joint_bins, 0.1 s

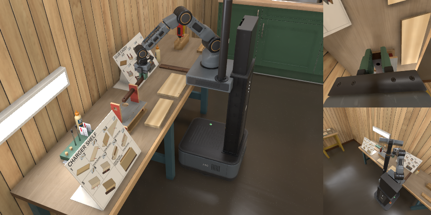R joints -44 37 91 -1 52 -45, 421 347 183, 0 -2 -100, -100 1 0, 19. Torso joints 561. Base. Camera -458 1923 1305, 34 -71 -61, -91 -40 -5

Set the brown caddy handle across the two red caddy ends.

125 132 122 130 128 129 0 128 128 128 128
